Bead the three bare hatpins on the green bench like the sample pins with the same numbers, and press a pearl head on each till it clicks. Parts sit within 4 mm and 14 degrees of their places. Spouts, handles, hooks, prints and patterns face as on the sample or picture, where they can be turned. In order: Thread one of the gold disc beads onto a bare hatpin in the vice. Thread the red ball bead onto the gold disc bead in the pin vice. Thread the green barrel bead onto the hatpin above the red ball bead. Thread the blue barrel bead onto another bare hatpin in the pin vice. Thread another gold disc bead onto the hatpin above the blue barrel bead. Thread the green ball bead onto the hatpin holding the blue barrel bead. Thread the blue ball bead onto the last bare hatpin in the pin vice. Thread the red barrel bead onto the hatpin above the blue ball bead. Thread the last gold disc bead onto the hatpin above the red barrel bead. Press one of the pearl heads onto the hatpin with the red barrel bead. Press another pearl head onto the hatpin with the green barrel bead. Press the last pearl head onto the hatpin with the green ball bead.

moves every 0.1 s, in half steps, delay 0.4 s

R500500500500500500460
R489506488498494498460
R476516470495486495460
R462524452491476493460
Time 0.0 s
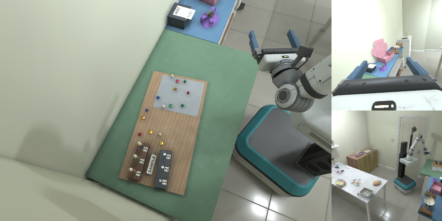C567 R573636374496507600600505504110e622552332

R455528445487468490460
R455530445485464488460
R457528448484462488465
R458526450484462488500
R462524454485462488500
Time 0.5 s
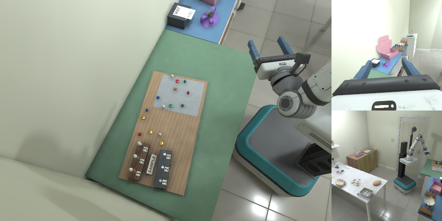C567 R567640366482513598598501518075e622553328

R464526455485462488500
R464526455485462488500
R464524453484462488500
R466524453485462488500
R464524451485462488500
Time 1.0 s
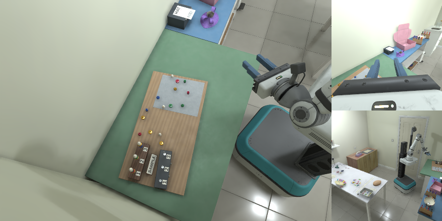C567 R557647354455528585587495548040e627551327

R465526449485462488500
R463526447484462488500
R463528445484462488500
R460528440485464488500
R457532434485464488500
